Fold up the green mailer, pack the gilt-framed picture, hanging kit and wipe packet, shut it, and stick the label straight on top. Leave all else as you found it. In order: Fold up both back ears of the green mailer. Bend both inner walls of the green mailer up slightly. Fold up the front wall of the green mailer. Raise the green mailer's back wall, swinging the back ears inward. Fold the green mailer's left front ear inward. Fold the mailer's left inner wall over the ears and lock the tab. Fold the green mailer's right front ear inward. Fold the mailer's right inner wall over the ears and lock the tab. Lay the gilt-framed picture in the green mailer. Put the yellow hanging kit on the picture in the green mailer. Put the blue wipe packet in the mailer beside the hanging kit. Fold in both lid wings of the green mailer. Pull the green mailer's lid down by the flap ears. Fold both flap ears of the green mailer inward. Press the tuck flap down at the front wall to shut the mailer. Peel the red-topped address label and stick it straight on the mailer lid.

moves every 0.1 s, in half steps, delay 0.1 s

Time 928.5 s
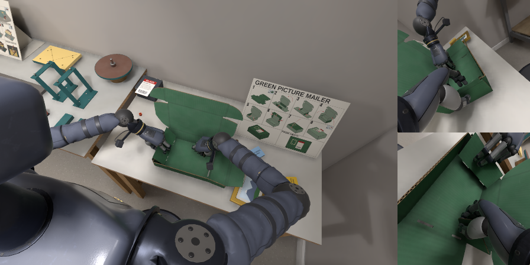C558 R518713353529595508411524540018t517542623i522560626m511591622r488594624l472604602e565629282 L462703355513599497404514525028t516468623i524427625m506423624r490459563l479461557e363652332

Lt500491498i499507499m500502500r500500499l500499499
Lt501490497i499507499m500503500
Rm492508502 Lt501489497i499507499m500503500
Rm492509502 Lt501488497i500507499m500503500
Rm491510501 Lt501487496i500508499m500503499r499499499
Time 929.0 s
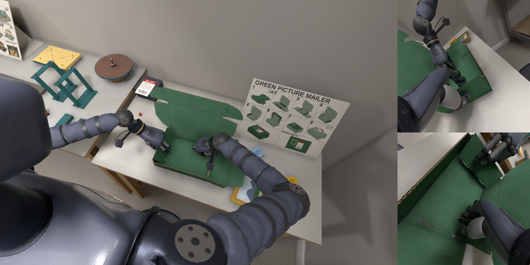C558 R518713353529595508411524540018t516542623i521560626m509591622r487594624l472604602e565629282 L462703355513599497404513525021t516465623i523431625m506427624r490459562l479460556e363652332

Rm491510501 Lt501486495i499509498m500504499l500500499
Rm491511501 Lt501485495i499510498m500504499
Rm494511501 Lt501484494i499511497m500504499r500500499
Lt502482493i499511497m500504499
Lt502481493i498512497m500504499
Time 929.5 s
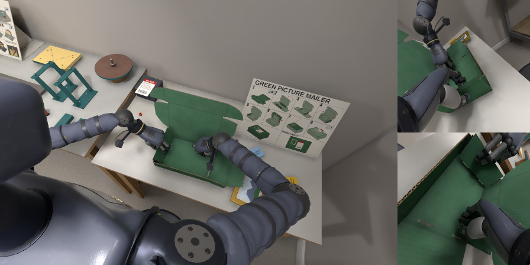C558 R518713353529595508411524540019t516542623i521560626m499593622r486594624l472604602e565629282 L462703355513599497404513525017t515463623i524432625m506431623r490459560l478460555e363652332

Lt502480492m500504499
Lt502478491i498513497m500505499r500499499l501500499
Lt502477491
Lt503476490i499514496m500506498
Lt503476489m500506498r500500499
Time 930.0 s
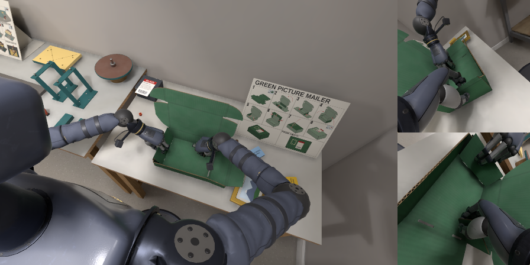C558 R518713353529595508411524540019t516542623i521560626m499593622r486594624l472604602e565629282 L462703355513599497404513525015t515462623i523433625m506432623r490458560l479460554e363652332

Lt503475488i498515495m500507497
Lt503474488
Lt503473487i498516495m500508497l500499499
hold
Lt504471486i498517495r500499499
